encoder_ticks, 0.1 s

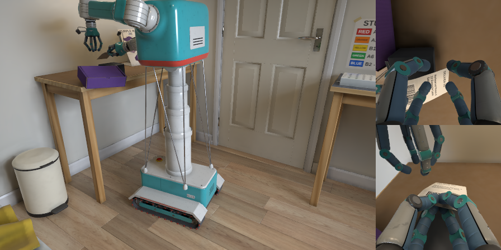R joints 72 23 -87 117 -5 -105 -119, 477 -20 949, 96 4 -27, -18 -65 -74, 0, tips 0 -7 123, 7 0 123, 0 6 124, -5 0 122. L joints 98 15 -79 46 -82 89 80, 562 18 967, 1 0 -100, 87 49 1, 36, tips 0 25 123, 25 0 123, 0 -25 123, -25 0 123. Torso joints 421. Base. Camera -653 1260 1133, 39 -84 -38, -91 -42 0
2865,2304,1063,3377,1993,858,696,0,0,-7,123,7,0,123,0,6,124,-5,0,122,3163,2217,1147,2576,1114,3055,2957,36,0,25,123,25,0,123,0,-25,123,-25,0,123,421,0,0,2048

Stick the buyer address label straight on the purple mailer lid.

2864,2304,1058,3373,1990,862,697,0,0,7,114,-12,0,110,0,-15,108,14,0,109,3163,2217,1147,2576,1114,3056,2957,37,0,24,123,24,0,123,0,-24,123,-25,0,123,421,0,0,2048
